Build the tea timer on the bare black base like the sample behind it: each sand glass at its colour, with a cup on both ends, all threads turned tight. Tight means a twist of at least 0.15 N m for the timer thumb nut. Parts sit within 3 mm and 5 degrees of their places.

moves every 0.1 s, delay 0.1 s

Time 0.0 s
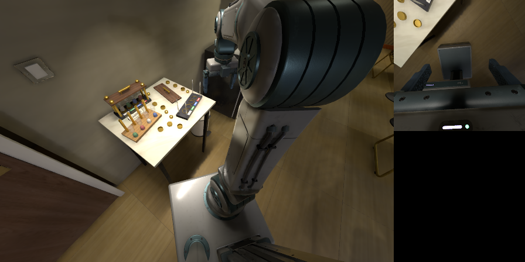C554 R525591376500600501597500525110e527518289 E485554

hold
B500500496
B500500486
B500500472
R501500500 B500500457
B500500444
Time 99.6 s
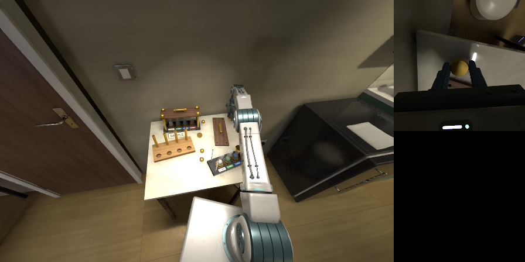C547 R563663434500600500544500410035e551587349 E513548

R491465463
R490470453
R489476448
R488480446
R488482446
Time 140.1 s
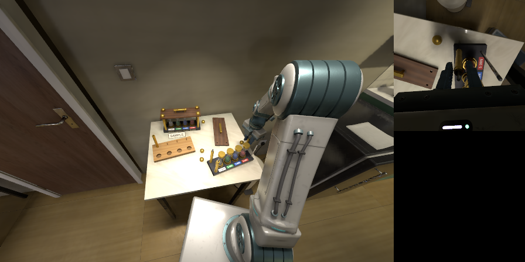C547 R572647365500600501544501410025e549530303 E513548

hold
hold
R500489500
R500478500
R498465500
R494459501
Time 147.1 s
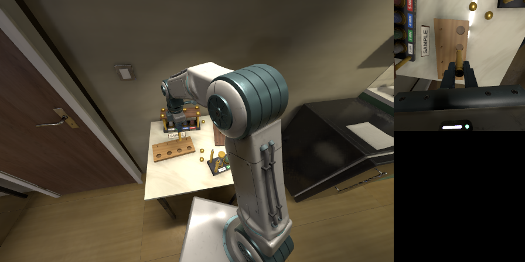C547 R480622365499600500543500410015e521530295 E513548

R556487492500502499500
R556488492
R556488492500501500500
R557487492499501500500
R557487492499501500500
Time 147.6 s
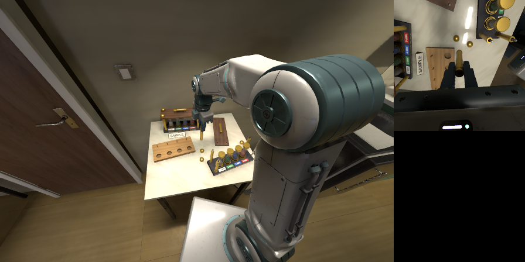C547 R512615361499600501541501409015e536522282 E513548

R556488492500502500500
R556488492
R556488492500501499500
R556488492499501499500
R556488492
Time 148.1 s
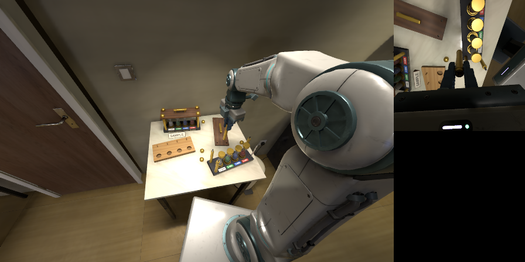C547 R542609357500600500539500408015e544520274 E513548

R556488493500501500500
R557489493
R555491493500501500500
R547496493
R536503495
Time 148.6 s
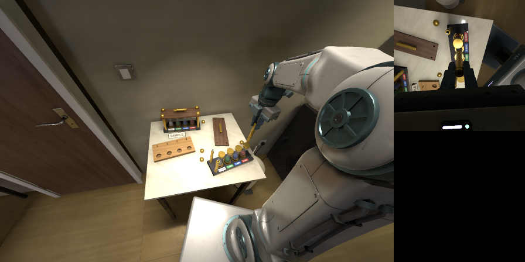C547 R571604353499600500537500407015e547520273 E513548

R521508497
R508509499
R501506499
hold
R500500500
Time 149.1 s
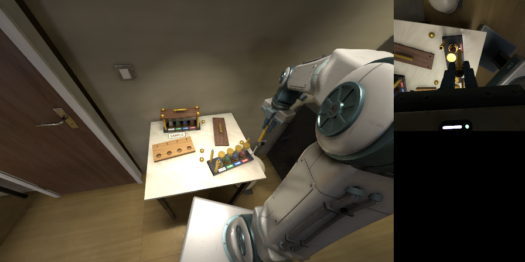C547 R578607352500600500537500407015e548520274 E513548

hold
R500501501
R500505500501501500500
R500511499
R500513499501500499500
R501513500
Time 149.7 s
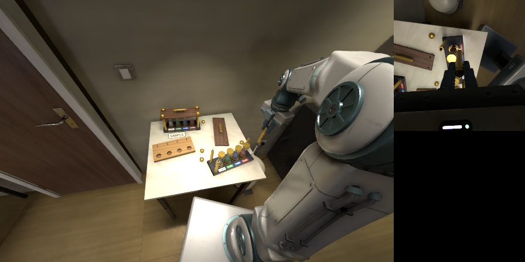C547 R578610352500600501536501407015e548520275 E513548

R500509500
R500507500
R500506500
R500508500
R500511500
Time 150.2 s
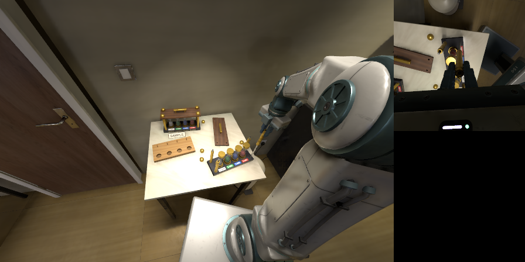C547 R578615352501600501537501407015e548521277 E513548

R500516500
R500525500
R500532500
R500538500
R500539499e498508525
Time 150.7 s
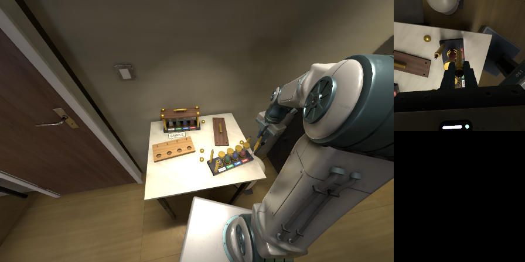C547 R578625352501600501537501407015e548522282 E513548

R500537499
R500532500
R500524500
R500518499
R500511500
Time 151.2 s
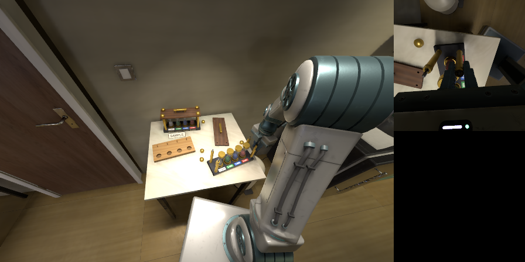C547 R578644352501600501537501407015e548526294 E513548

R500507500500500500510
R500503500
hold
hold
hold
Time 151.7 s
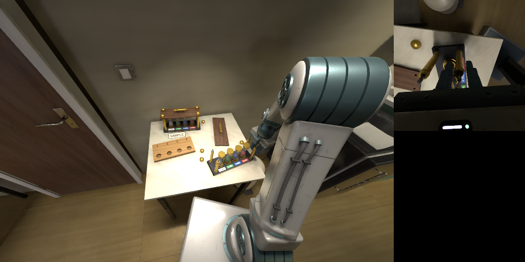C547 R578647352501600501537501407025e548527296 E513548

hold
R500489500
R500478500
R499464501
R497457505500501500500
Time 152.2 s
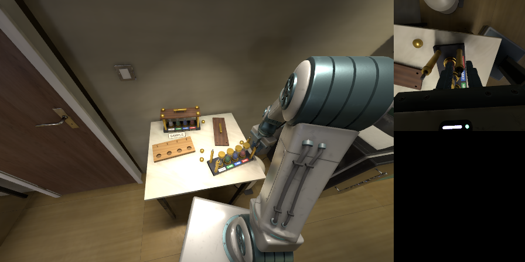C547 R578641352501600501537501407025e548524290 E513548

R490457516500502500500
R482464528500504500540
R475482539499507500540
R471500544499509500540
R470513546500510501537
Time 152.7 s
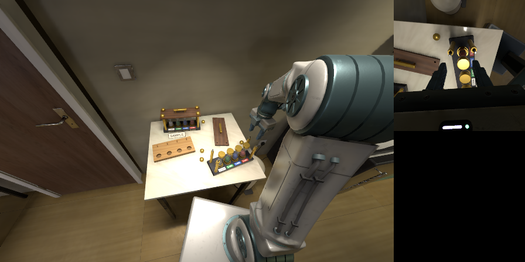C547 R570624364501600501529501404073e544525293 E513548

R470518546500510501500
R471520545500510500500
R471522546500510500500
R471522545501510500500
R471523543501510500500
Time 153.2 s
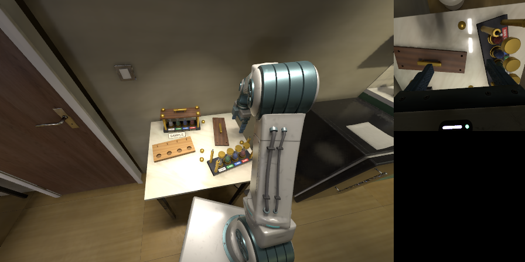C547 R555634388500600500512500401100e537537313 E513548

R473528541500508500500
R476534537500507500500
R482537529
R488536519501503501500
R495529509
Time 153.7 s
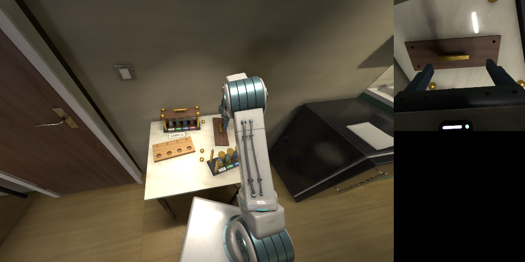C547 R543648405500600499500499400100e532551327 E513548

R499521503
R500511500
hold
hold
hold
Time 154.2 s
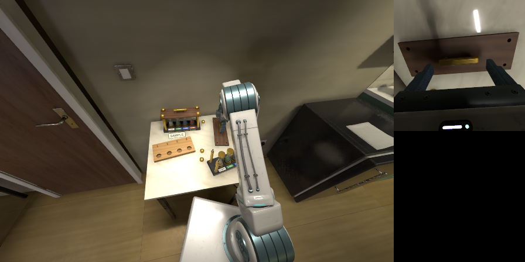C547 R541657408499600500499500400100e531556332 E513548

R500506501
R500512502
R500517502
R500517501
R500513500
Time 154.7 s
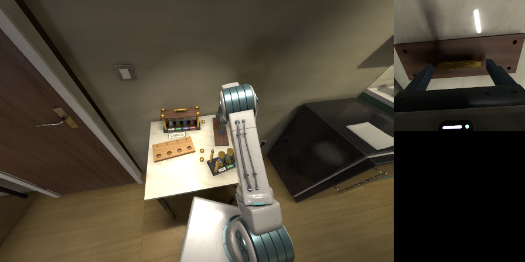C547 R541663409499600500499500400100e531559334 E513548

R500509499
hold
hold
hold
R500500500500500499478
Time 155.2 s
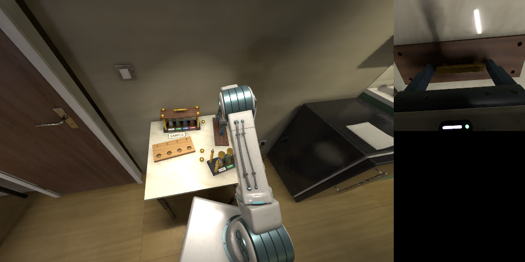C547 R541666408499600500499500400100e531560335 E513548

hold
hold
hold
R500500500500500500493
R500500500500500500504
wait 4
R500490500
R500479500
